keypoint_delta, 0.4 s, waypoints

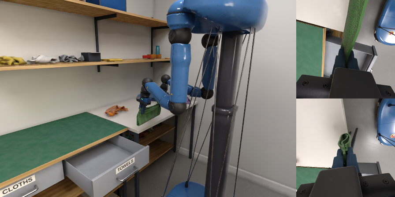R 95 420 1403, -19 97 14, 76 24 -60, 11. L -45 420 1224, -19 97 14, 76 24 -60, 9. Base. Camera 1383, 0 25 97, 100 -1 0

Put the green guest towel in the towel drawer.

R499500499505500497498498503 L499500498497499504504501498 B494592500
